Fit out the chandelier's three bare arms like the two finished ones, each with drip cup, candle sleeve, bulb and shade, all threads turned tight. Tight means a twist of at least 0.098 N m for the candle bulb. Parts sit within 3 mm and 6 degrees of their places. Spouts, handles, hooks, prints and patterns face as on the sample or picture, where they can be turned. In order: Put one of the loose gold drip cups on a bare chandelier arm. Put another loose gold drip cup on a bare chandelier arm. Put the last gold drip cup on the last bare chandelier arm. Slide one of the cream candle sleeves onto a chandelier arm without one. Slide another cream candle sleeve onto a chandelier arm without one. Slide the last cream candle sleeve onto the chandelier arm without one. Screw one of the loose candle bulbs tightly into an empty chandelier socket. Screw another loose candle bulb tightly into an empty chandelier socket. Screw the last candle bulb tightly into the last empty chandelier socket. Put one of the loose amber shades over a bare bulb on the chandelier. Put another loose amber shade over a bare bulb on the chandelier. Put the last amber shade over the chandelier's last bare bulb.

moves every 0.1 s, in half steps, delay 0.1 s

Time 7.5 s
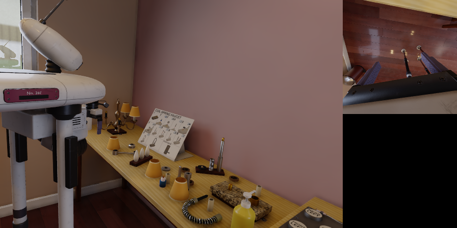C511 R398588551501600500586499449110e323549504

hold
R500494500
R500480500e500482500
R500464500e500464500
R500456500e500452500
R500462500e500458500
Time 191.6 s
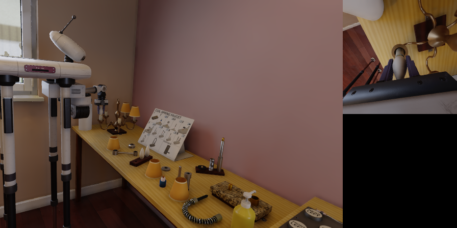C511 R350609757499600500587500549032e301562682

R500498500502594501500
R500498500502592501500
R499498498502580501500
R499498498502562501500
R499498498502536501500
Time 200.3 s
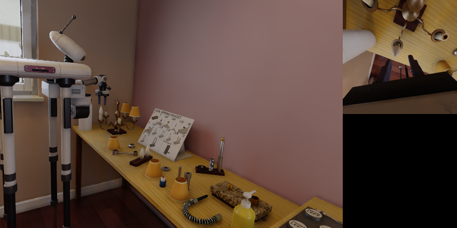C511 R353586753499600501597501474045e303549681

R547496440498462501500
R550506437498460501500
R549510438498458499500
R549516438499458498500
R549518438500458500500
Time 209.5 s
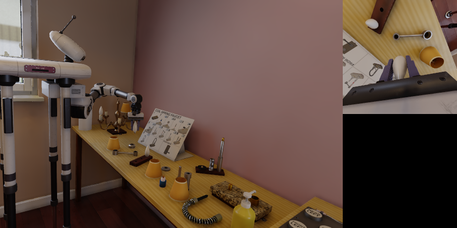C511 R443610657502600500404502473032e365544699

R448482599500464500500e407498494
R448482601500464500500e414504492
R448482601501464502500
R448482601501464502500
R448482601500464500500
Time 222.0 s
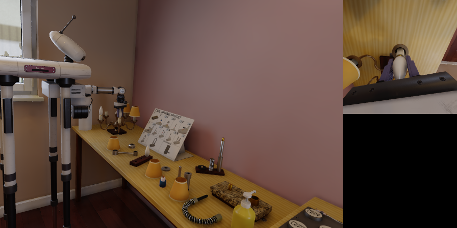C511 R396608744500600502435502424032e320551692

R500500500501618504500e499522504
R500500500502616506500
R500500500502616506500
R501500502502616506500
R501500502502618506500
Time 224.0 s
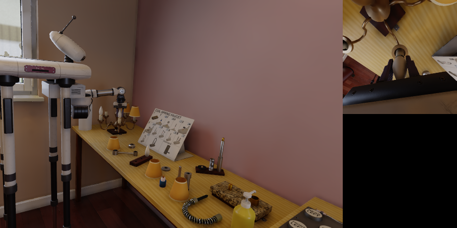C511 R396609744500600501600500500032e320562694

R499498498503608503500
R499498498501590504500
R499498498503562503500
R499498498503530503500
hold
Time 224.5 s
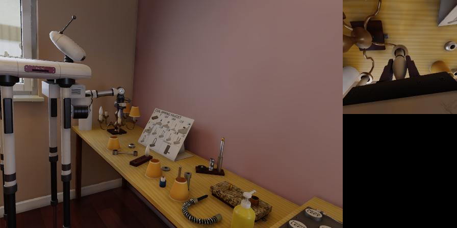C511 R396609744502600501573499431032e320564694

hold
R498498501503500503510
hold
hold
hold
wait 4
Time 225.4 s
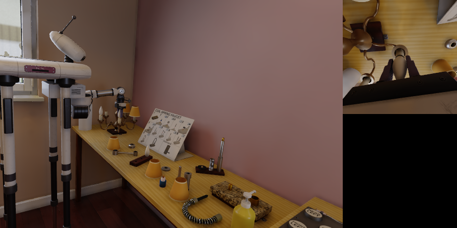C511 R396609744502600501572499430032e320564694

R500500500501496504500
R500502500501474502500
R500500500500446500500
R499500498501416498500
R500500500501396496500e498498499
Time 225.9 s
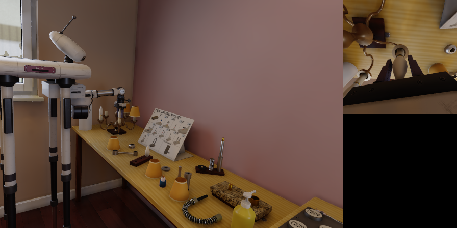C511 R396609744500600502583502444042e321563694

R500502500499386496500
R500500500499382496500
R500500500499382498500
R500500500499384498500e500498500
R500500500499384496500
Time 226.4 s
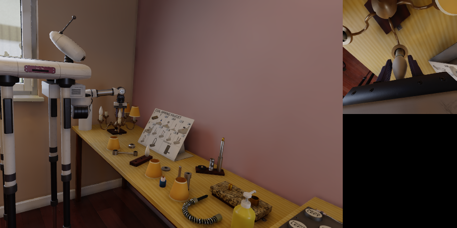C511 R396609744500600502594500535042e320561694

R500500500501384496500
R500500500501384498500
R502498499499384498500
R502500499499384496500
R500500500499384496500
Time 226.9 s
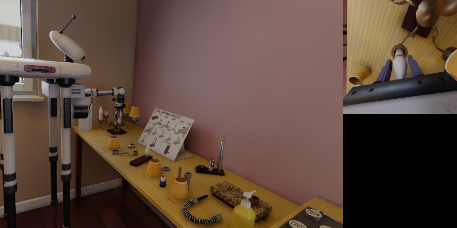C511 R396609744499600502522498598042e320560694

R498500501501384496500
R500500500501384498500e499494498
R500500500499384496500
R502500499499384496500
R500500500499382496500
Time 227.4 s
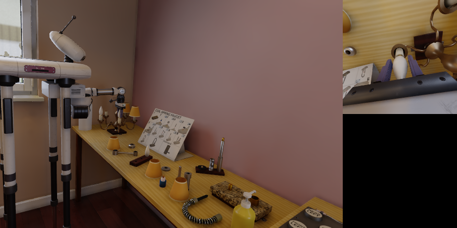C511 R396609744500600502430498571042e320558694

R500500500499382498500
R498500501499384498500
R500500500501384498500e499492498
R500500500501384498500
R500500500499384496500
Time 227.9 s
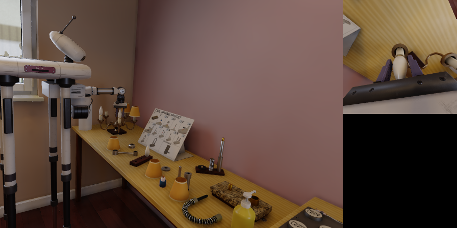C511 R396609744500600502402500479042e320554693

R500500500499384496500
R500500500499384496500
R502500499499384498500
R500500500499386498500
R500500500499400498500
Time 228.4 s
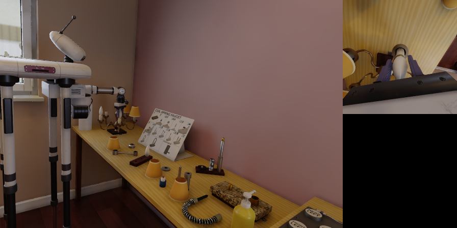C511 R396609744500600502465502406042e321550692

R500500500499422498500e499494498
R500500500499454498500
hold
hold
R500500500500502500494
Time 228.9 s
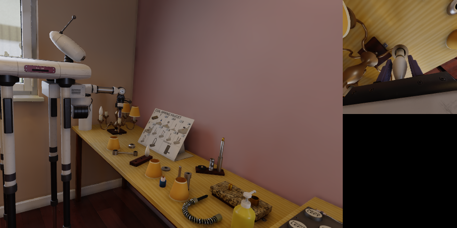C511 R396609744500600502521502402042e321548692

hold
hold
hold
R500500500500500500494
hold
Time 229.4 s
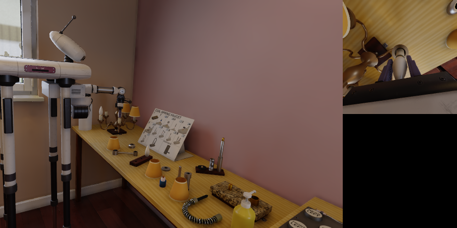C511 R396609744500600502520502402036e321549692

R499500498501500502494
hold
R499500498500504500494
R499500498500524500500
R499500498501552502500
R500500500501582502500
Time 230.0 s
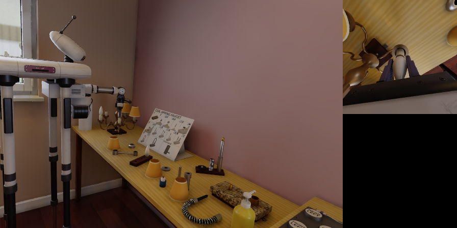C511 R396609744500600502510502401032e321549692

R500500500501600504500
R500500500501608504500
R500500500503610503500
R500500500503612503500
R500500500503612503500
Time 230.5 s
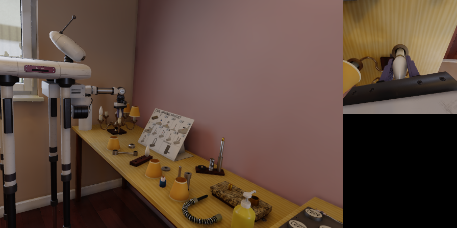C511 R396609744500600501431501428032e320552692

R500500500503612503500
R501500502501610504500
R501500502501610504500
R501500502501610504500
R501500502504612505500
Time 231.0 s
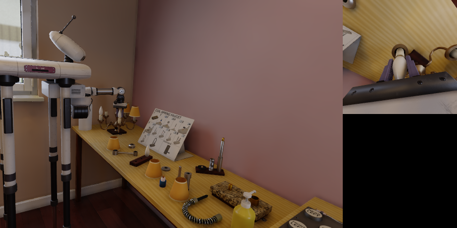C511 R396609743501600501401501515032e320556693

R501498502504612505500
R501498502504612505500
R501498502504610505500
R501498502504610507500
R501498502504612507500
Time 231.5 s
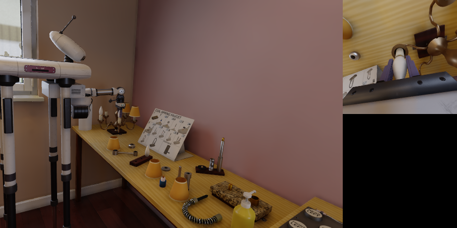C511 R396609744502600501455500589032e319559693

R502498501506612505500
R502498501506612505500
R502498501505612503500
R502498499505610503500
R500498500503600503504
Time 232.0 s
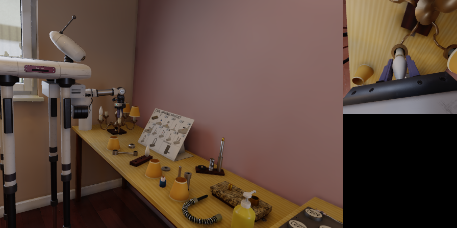C511 R396609744501600501545499589033e320560694

R499500502505580503500
R499500502504552501500
hold
hold
R501500502502504499504
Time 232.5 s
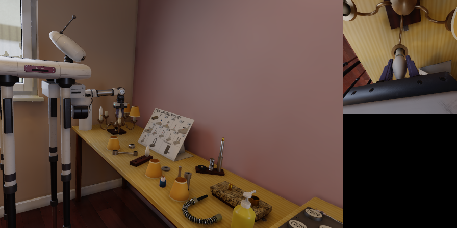C511 R396609744500600501580499560032e320561694

hold
hold
hold
hold
hold
R500500500502502499513
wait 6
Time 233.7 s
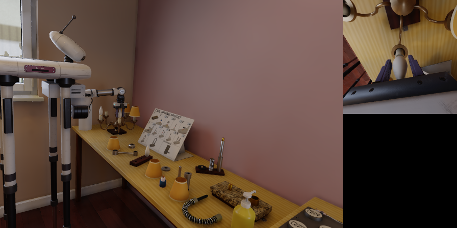C511 R396609744500600502580499560045e320561694

hold
R500486500
R500470500
R500442500
R501422498e511448495
R507410490500498500500e514428490
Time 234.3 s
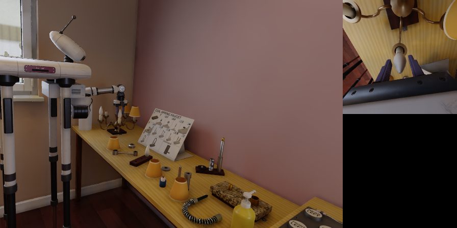C511 R396601744500600502580498560045e320558694

R514414477498492501500
R527436457498484501500
R542464438500478500500
R553494418500474500500
R561514409498468501500
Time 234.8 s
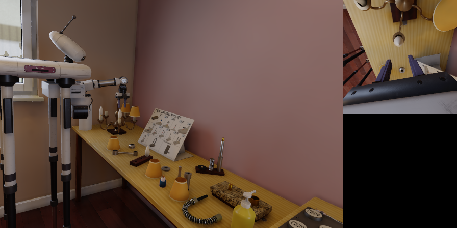C511 R402585734500600502573498568045e324545692

R562528405498466501500
R562536407498466501500
R562540405498466499500
R562538407498466499500
R562536407499466498500
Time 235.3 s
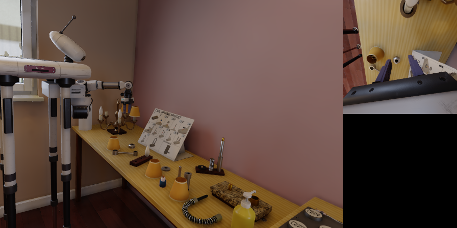C511 R418593711499600501550499586045e329542693

R562536407499466498500
R562538407499466498500e558510519
R562538407498466499500e566528525
R562538407498466499500e573522520
R560536407499466498500
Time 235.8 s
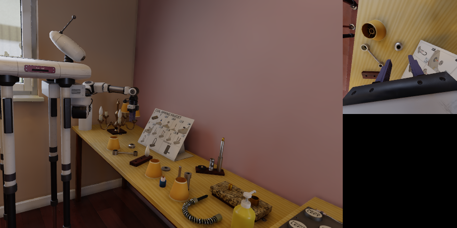C511 R434602687500600501523500597045e343543697

R562536407499466498500
R562536407499466498500
R563536409499466498500
R563536409499466498500
R562536407499466498500
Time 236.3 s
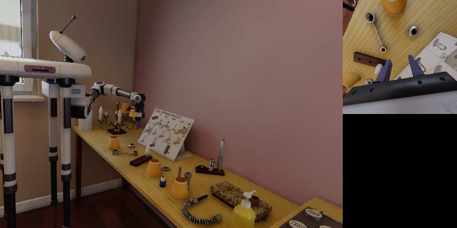C511 R450611664500600501494499600045e364542698

R562536407499466498500
R562536407499466498500
R563536409499466498500e602514470
R557534417499468498500
R548532430498472499500
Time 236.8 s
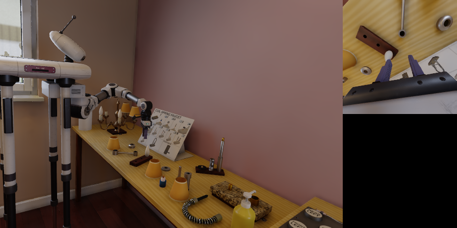C511 R465620641501600501466499594045e390543692

R533524451499480498500
R522518469499486498500
hold
R503504497
R500500500500500500500
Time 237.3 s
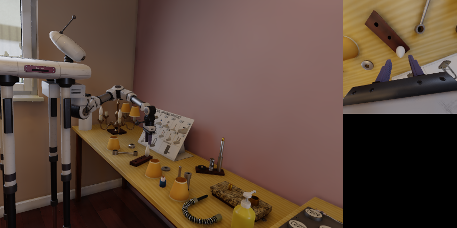C511 R472625631501600501453500588045e403545687

hold
hold
R499510502
R497524503
R497542503
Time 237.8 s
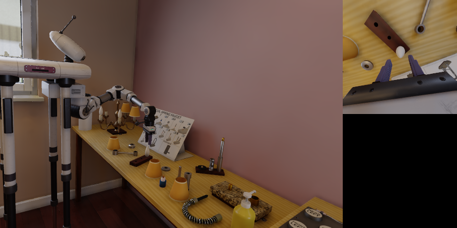C511 R472627631501600501453500588045e403546687

R499556502
R500566500
R500566500
R500560500
R501550502
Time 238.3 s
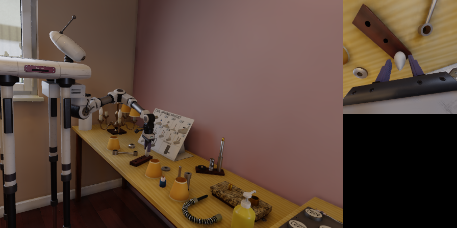C511 R471641632501600501454500589045e405552687

R500536500
R502520499
R500510500
hold
hold
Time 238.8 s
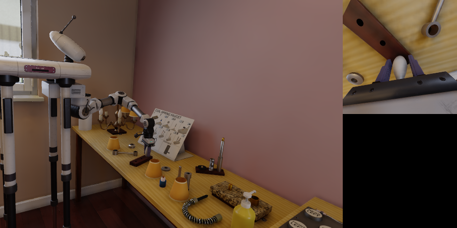C511 R471648632501600501454500589045e407557687

R500498500500500500496
hold
hold
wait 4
R500500500500500500496
hold
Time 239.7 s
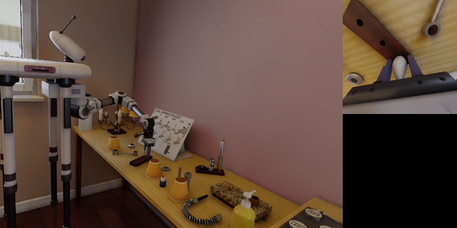C511 R471648632501600501454500589041e407557687

R500500500500500500496
hold
R500500500500500500496
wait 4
R500488500
R501474502500498500500
